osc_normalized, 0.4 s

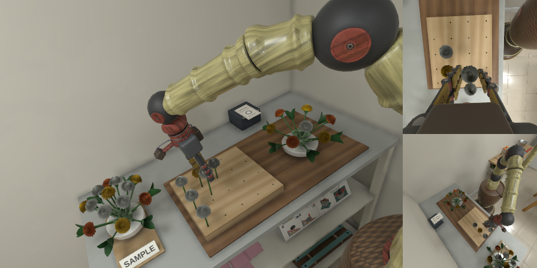R 425 433 189, 7 -20 -98, -95 -30 0, 44. Base. Camera -161 455 761, 81 -5 -59, -21 -96 -20

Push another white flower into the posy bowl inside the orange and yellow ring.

[0.056, -0.109, 0.040, -0.001, 0.007, 0.000, 0.49, 0.000, 0.000, 0.000]
